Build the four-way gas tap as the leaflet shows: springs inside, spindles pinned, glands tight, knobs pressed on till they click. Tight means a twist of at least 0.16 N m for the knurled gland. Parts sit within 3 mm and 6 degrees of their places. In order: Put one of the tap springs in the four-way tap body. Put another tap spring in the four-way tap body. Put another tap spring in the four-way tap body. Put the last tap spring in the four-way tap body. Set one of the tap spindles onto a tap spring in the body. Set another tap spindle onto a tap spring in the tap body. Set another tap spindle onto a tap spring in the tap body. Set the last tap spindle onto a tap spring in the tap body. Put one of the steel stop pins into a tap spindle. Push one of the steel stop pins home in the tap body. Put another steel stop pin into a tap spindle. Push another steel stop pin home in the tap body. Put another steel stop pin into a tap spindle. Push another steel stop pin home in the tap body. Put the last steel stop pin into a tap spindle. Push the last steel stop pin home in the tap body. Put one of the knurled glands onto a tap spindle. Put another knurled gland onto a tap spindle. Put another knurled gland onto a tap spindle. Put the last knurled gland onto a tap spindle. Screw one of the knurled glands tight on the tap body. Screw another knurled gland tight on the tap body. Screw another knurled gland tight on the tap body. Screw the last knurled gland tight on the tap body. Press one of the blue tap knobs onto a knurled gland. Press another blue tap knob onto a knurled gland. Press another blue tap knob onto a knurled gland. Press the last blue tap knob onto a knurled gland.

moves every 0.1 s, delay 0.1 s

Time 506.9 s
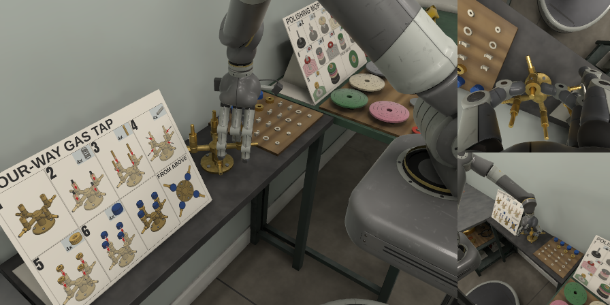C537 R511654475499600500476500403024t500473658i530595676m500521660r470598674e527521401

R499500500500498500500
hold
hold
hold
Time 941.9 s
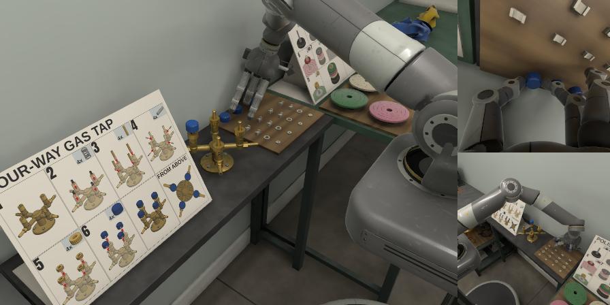C537 R520668549470595505473497404029t500472676i530601674m500524678r470601674e535556458

Ri500500499r500500499
Ri500503498m500494498r500504498
Ri500505497
hold
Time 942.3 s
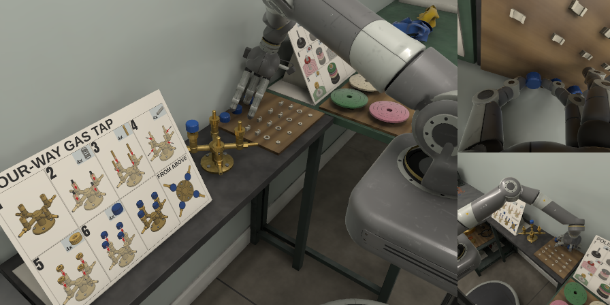C537 R521668549470595505473497404030t500472676i530602672m500525678r470603672e535556458

Rr500502499
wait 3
R501492498
R502484496
R503476493
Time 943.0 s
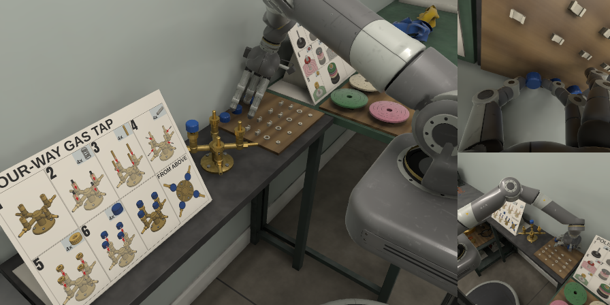C537 R521666548470595505473497404030t500472676i530604672m500525678r470604672e535553456

R503472491
R501472488500498500500t500505499m500493498
R498474483500496500500t500504499i500501500m500494499
R494478479499495500500t500505499m500493498
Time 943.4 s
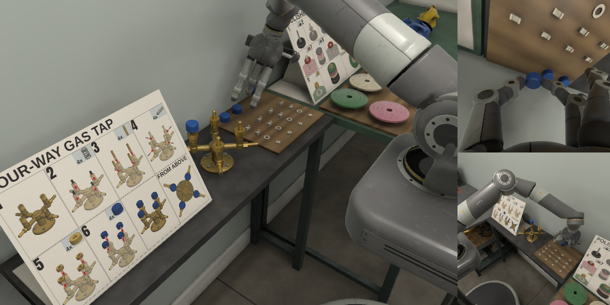C537 R521654543469595505475497403030t500472676i530604672m500525678r470604672e535543450

R492480477499494500500
R491481476500494500500i500497501m500491498r500498501
R490481476500494500500i500497502m500493498r500497501
R490482476499494500500t500504499i500497501
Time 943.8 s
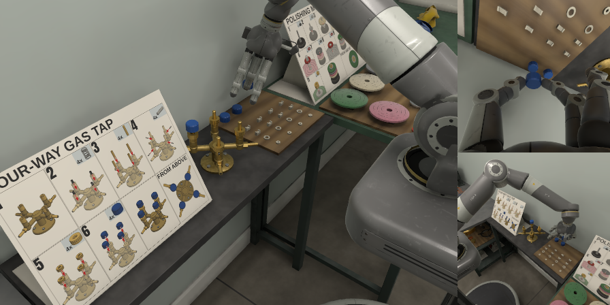C537 R518645533469595503484497401030t500472676i530603672m500525678r470604672e534534441

R490482476499494499500t500505499m500492498
R489483475500493500500t500504499m500494498
R488485474500493500500t500505499m500492498
R488489474499494500500t500504499i500502499m500494498r500502499
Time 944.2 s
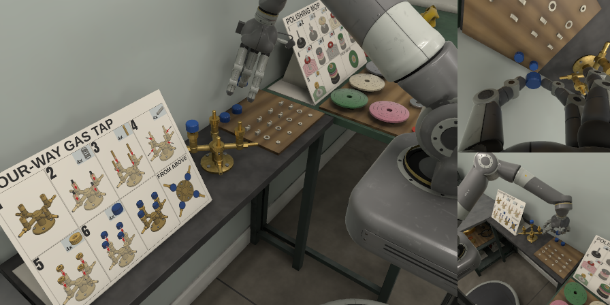C537 R513637522468595500494498400030t500472676i530601673m500525678r470601673e534527432

R486491474499494500500
R485492473499494500500i500503499r500503499
R484492472499494500500e497492479
R484493472500494499500
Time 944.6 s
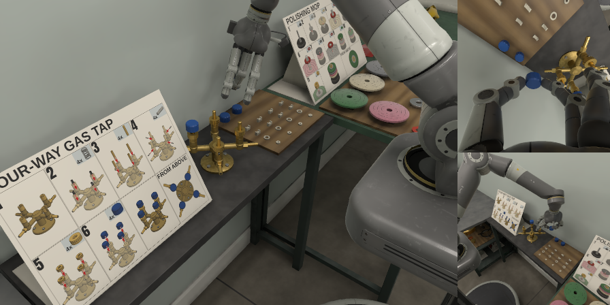C537 R507633510469595496503497400030t500472676i530604672m500525678r470604672e533522423

R484494472500494499500
R484495473499494500500
R485497475499495500500
R486502479500497500500
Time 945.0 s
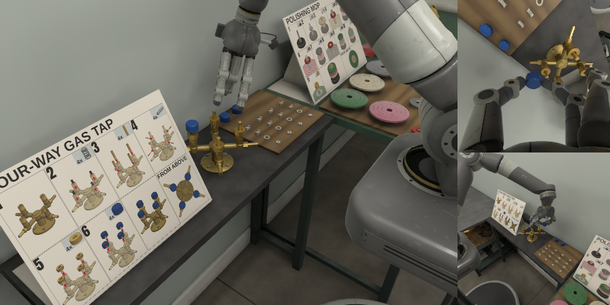C537 R500630497470595493512497401030t500472676i530604672m500525678r470604672e533518414

R489507482
R492508487499499500500
R494507491
hold
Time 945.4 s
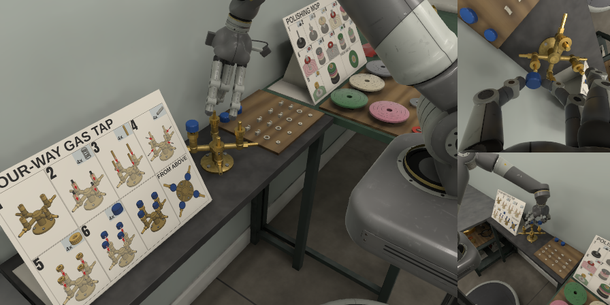C537 R495633490470595493514497401030t500472676i530604672m500525678r470604672e532518411

R499501498
hold
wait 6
Rt500505498i500501499m500492498r500501499
R500502500t500508498i500498501m500488497r500498501
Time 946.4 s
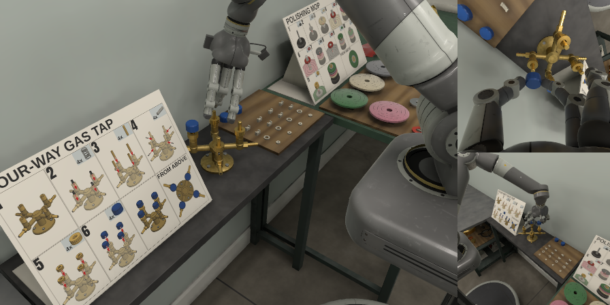C537 R494634489470595492514496401030t500472676i530604672m500525678r470604672e532518411

R500504501i500495502m500488496r500496502
R500505501i500493503r500493503
R500504500i500493503m500488496r500494503
R500504499r500494503
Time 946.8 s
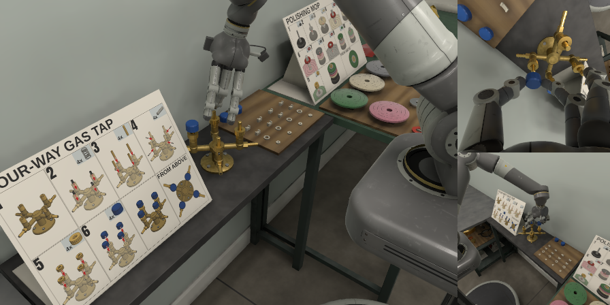C537 R494636489470595492514496401029t500472676i530599674m500524678r470599674e531519411

R500504500
R500504500i500498501
R500504500
R501503500
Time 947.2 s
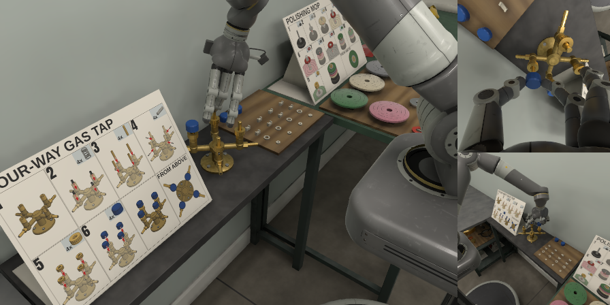C537 R494637489470595492514496401029t500472676i530596675m500524678r470595676e531520412

R501502500
R500502500
R500502500
R500502500
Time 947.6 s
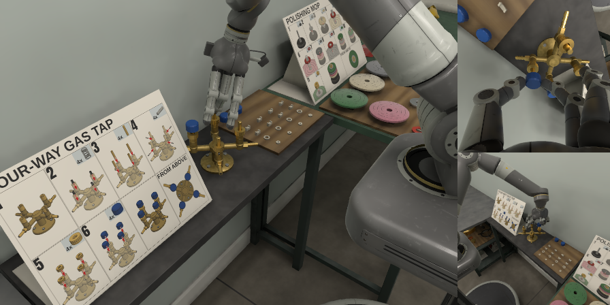C537 R494639489470595492514496401029t500472676i530595676m500524678r470595676e530520412

hold
R500501500
R500501500
R500502500
